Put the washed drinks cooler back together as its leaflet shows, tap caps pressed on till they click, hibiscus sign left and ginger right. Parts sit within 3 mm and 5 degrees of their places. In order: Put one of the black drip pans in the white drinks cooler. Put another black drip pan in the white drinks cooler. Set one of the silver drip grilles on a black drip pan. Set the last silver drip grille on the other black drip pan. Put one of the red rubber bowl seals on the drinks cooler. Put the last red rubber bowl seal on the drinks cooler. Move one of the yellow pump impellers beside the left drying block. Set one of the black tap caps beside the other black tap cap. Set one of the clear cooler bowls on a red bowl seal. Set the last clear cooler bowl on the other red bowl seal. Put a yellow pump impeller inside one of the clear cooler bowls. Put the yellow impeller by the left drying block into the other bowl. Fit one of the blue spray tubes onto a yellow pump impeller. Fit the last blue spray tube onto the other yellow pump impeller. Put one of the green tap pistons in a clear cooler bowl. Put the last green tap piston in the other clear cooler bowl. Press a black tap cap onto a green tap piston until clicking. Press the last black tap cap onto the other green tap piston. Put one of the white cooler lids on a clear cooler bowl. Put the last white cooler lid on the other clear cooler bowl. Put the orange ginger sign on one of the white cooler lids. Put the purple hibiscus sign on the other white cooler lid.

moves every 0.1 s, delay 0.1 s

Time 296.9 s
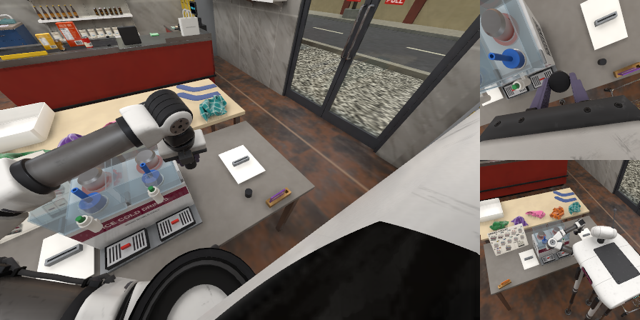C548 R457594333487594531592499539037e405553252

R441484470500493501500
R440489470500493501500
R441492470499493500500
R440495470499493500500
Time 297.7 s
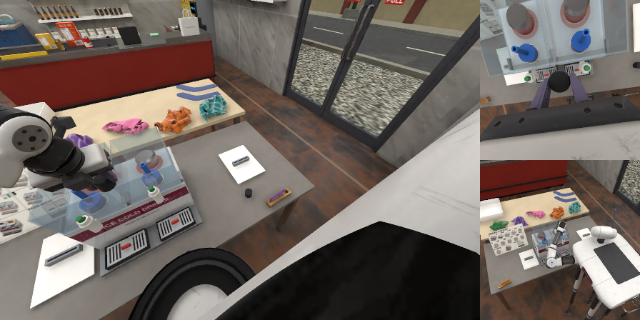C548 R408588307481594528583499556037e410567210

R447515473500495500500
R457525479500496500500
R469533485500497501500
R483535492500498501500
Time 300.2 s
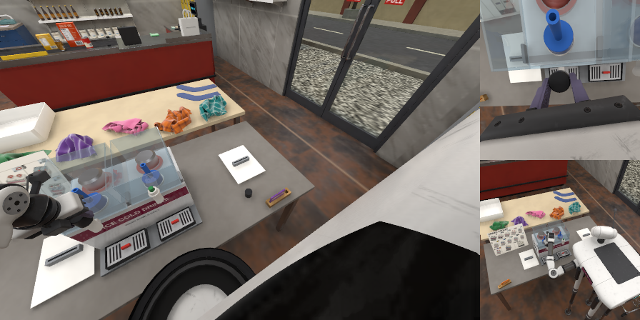C548 R385615295478594527577500564037e417587196

R500504500
hold
R500502500
R500500500
R500499500
R500498500
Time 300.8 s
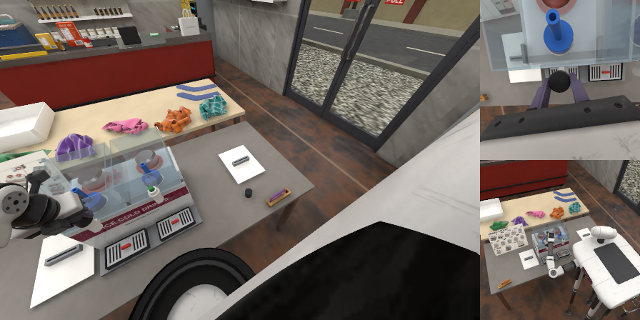C548 R385615295479594526577500564037e418586195

hold
hold
hold
R500499500500500500517
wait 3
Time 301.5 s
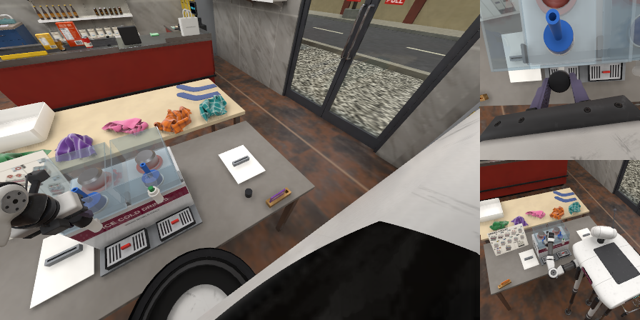C548 R385615295479594526577500564037e417586196

hold
hold
R500495500
R500484500
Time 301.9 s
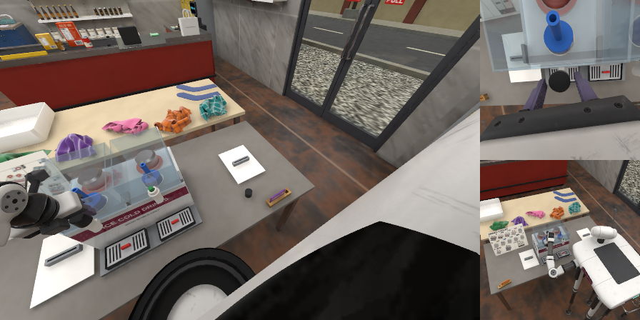C548 R385614295479594526577500564054e417586196

R501472500
R502463501
R506457503499500499500
R512453506498501499500
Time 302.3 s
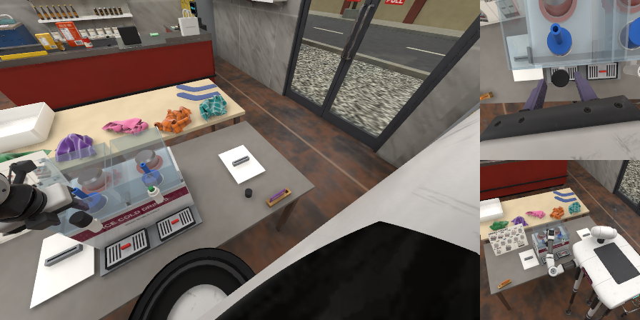C548 R385604295479594526577500564054e416580197

R521458510498501499500
R529469514499501499500
R538484519498501498500e497468513
R546497523498501498500e497469516
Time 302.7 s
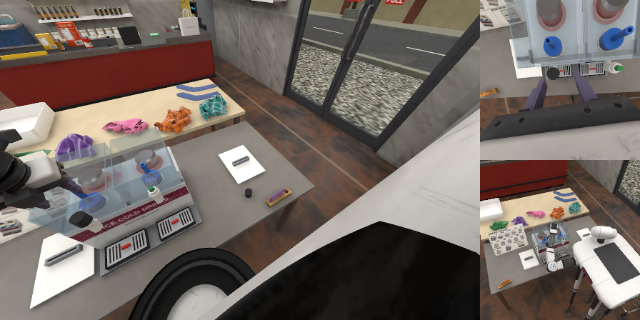C548 R393587299480595524578500563054e413568203

R553506526498501498500
R558510528498501498500
R559512528497502497500
R559513528497502497500
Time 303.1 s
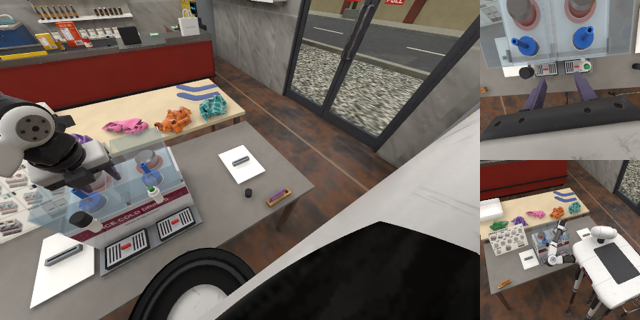C548 R418588311483596521579500561054e409555216

R559515528497502497500
R559517528497502497500
R558519528497502497500e494494561
R557521528497502497500e497498564
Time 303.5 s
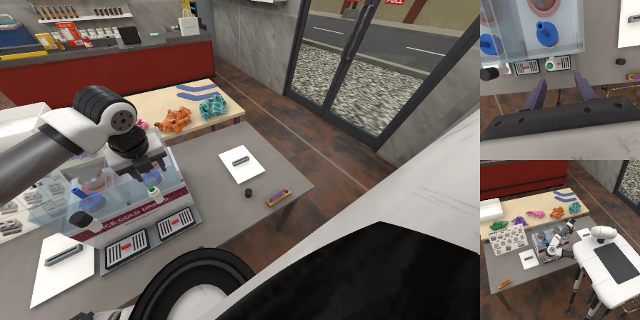C548 R439594322487598517580500559054e406551233

R556524528497502497500e502499566
R555526527497502497500
R554527526497502497500
R554529526498502497500
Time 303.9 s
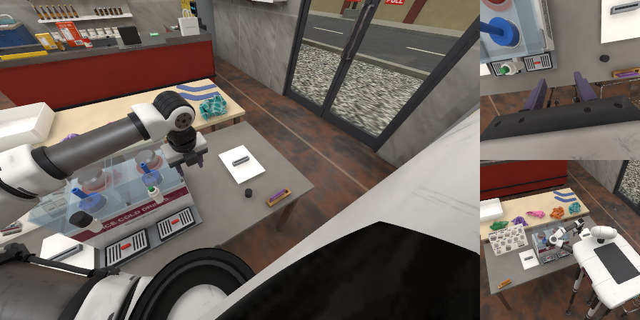C548 R463604334491599512582500557054e407549260

R553531526498502498500
R553532526497502498500
R551534525497501497500
R547536524498501497500
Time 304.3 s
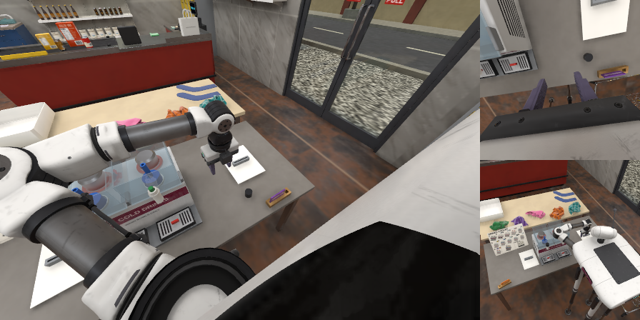C548 R485616345494600508583501555054e416552287

R541540521498502497500
R535546518498502498500
R529553515498501498500
R523559512498501498500
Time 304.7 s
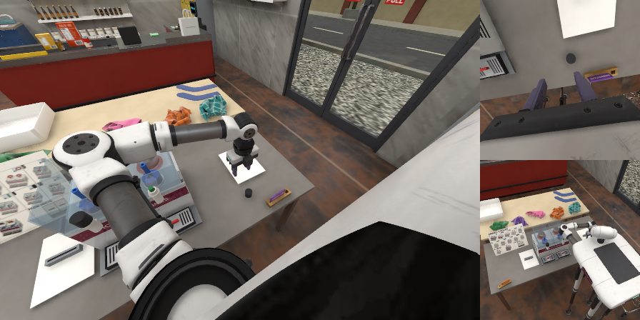C548 R503633353497600504585501553054e427561307

R516561509499501498500
R509560506499501498500
R504553504
R502541502499501499500
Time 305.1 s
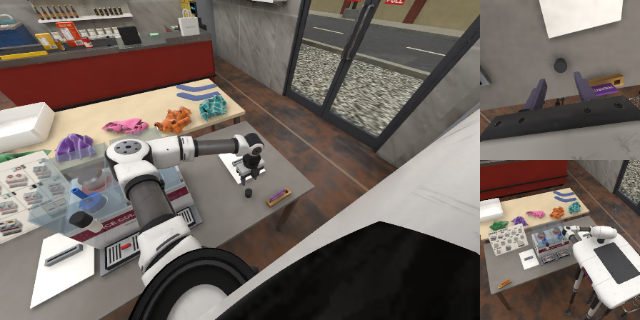C548 R511661357499600500585500552054e435578316

R501526501
R500511500
R499502500
hold
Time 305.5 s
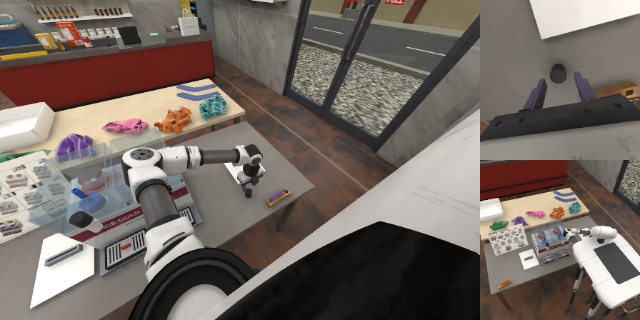C548 R512671357500600499586500552054e436582317

hold
R499506497
R498512494
R498517495e498514497
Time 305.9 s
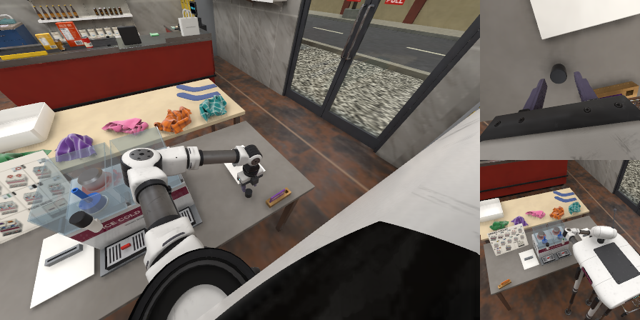C548 R512671357500600500586500552054e436582317

R499519498e499513498
R500518500e502512500
R501515500e503509501
R500509500e501505500
